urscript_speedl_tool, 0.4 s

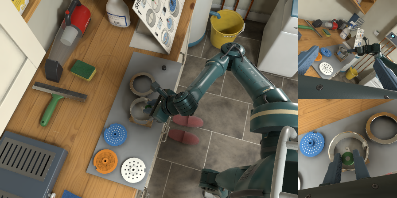R -35 943 388, -57 78 27, 43 -1 90, 23. L -93 767 -79, -16 7 98, 89 -42 18, 110. Base. Camera 1064, -3 91 41, 100 4 0

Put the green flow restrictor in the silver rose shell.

speedl(in_tool([0.016, -0.001, 0.020, 0.00, 0.00, 0.00]), a=5) # right
rq_move(255) # right
speedl(in_tool([0.000, 0.000, 0.000, 0.00, 0.00, 0.00]), a=5) # left
rq_move(0) # left
set_base([0.000, 0.000, 0.000])
